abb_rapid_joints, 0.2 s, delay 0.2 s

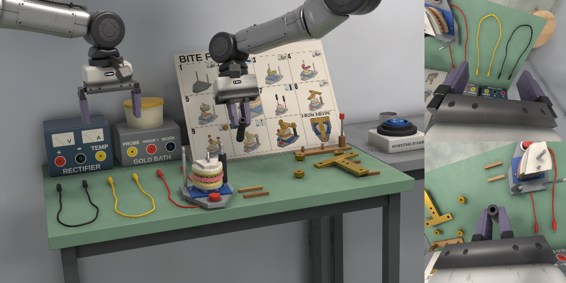R joints -29 14 -35 104 10 -91 42, 44 -108 987, -41 4 -91, 10 99 0, 16. L joints -24 47 -70 125 -9 -74 79, -7 190 1054, 0 0 -100, 0 100 0, 94. Torso joints 745. Base. Camera -1326 369 1337, 93 -27 -26, -30 -95 -6
T_ROB_R: MoveAbsJ [-29.3,13.9,-35.1,104.4,10.2,-91.0,42.3], vmax, fine, tool0;
T_ROB_R: g_MoveTo 16.0;
T_ROB_L: MoveAbsJ [-23.9,47.2,-69.8,124.9,-8.9,-74.0,78.8], vmax, fine, tool0;
T_ROB_L: g_MoveTo 94.0;
Set_torso [744.9];
Set_base [0.0,0.0,0.0];

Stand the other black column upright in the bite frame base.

T_ROB_R: MoveAbsJ [-22.3,-0.6,-35.7,92.1,19.5,-110.6,44.4], vmax, fine, tool0;
T_ROB_R: g_MoveTo 8.6;
T_ROB_L: MoveAbsJ [-23.9,47.2,-69.8,124.9,-8.8,-73.9,78.8], vmax, fine, tool0;
Set_base [0.0,-0.2,0.0];
